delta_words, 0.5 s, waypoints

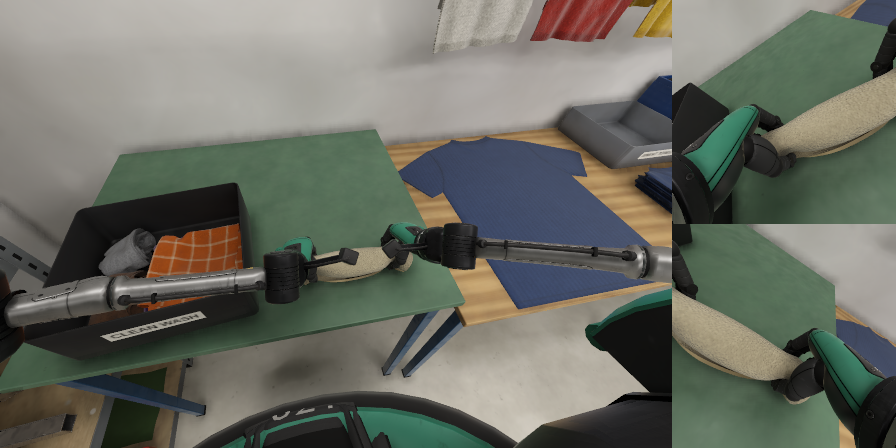R 127 533 341, -18 98 -1, -19 -2 98, 17, tips 16 27 125, 24 59 125, 7 59 125, -10 41 59, -21 41 54. L -50 532 307, 17 98 6, 20 3 -98, 17, tips 15 -28 124, 24 -60 126, 6 -60 125, -10 -41 59, -21 -41 53. Base. Head -11 49. Camera 1411, 0 77 64, 100 -1 0

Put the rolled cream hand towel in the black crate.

R up 12 ccw 1 close 15t499507498i499496499m500497499r500499500l500499500 L up 12 tipaway 0 close 15t500493498i499503499m500503499r500499499l500501500 B500500500
